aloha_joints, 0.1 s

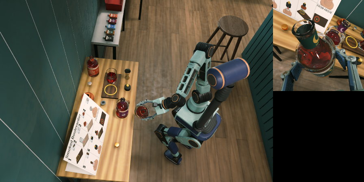R joints 28 24 119 130 106 -58 56, 255 396 1008, 58 39 -72, 81 -37 45, 88. Torso joints 225. Base. Camera -99 1011 2330, 31 -45 -84, -75 -65 7
[0.484, 0.421, 2.076, 2.277, 1.847, -1.015, 0.978, 0.64, 0.225, 0.000, 0.000, 0.000]

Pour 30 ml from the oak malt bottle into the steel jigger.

[0.327, 0.303, 1.897, 2.189, 1.900, -0.881, 1.006, 0.56, 0.225, 0.000, 0.000, 0.000]
